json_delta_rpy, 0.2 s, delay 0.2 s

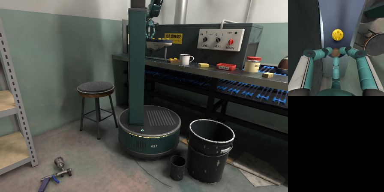R 43 507 883, -1 -1 -100, -96 -28 1, 23, tips 0 -20 151, 16 9 151, -17 10 151. Base. Camera -197 -1219 910, 11 93 -35, 99 -11 3

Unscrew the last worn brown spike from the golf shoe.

{"arm": {"position": {"x": 0.7, "y": -0.6, "z": 0.9}, "rotation": {"roll": 0.1, "pitch": -0.4, "yaw": 21.7}, "thumb": {"thumb_x": 0.0, "thumb_y": -5.8, "thumb_z": 2.2}, "index": {"index_x": 7.1, "index_y": 4.1, "index_z": 3.2}, "middle": {"middle_x": -7.7, "middle_y": 3.8, "middle_z": 2.9}}}
